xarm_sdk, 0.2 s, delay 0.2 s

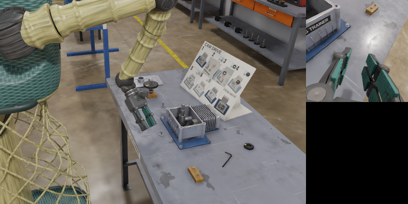R 544 -181 936, 34 -62 -71, -88 -48 -1, 34. Base. Camera 260 -1306 1757, 22 83 -52, 97 -25 3
arm.set_servo_cartesian([544.5, -180.6, 935.8, -179.5, -44.9, -62.0])
arm.set_gripper_position(257)
base.move(0.0, 0.0, 0.0)

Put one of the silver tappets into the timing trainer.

arm.set_servo_cartesian([557.5, -176.9, 935.7, -179.5, -44.9, -65.0])
base.move(0.2, 0.0, 0.0)
